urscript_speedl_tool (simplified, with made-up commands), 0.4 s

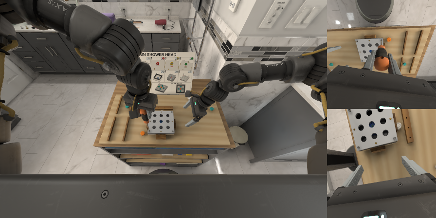R 130 516 326, -42 91 1, 1 0 100, 110. L -80 395 253, 0 100 0, -96 0 27, 33. Base. Head 0 54. Camera 647, 0 81 58, 100 0 0

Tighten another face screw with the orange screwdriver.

right: speedl(in_tool([0.000, 0.000, 0.000, 0.00, 0.00, 0.00]), a=5)
right: rq_move(1)
left: speedl(in_tool([-0.001, -0.001, 0.025, 0.00, 0.00, 0.02]), a=5)
left: rq_move(255)
set_base([0.000, 0.000, 0.000])
set_head([0.00, 0.00])
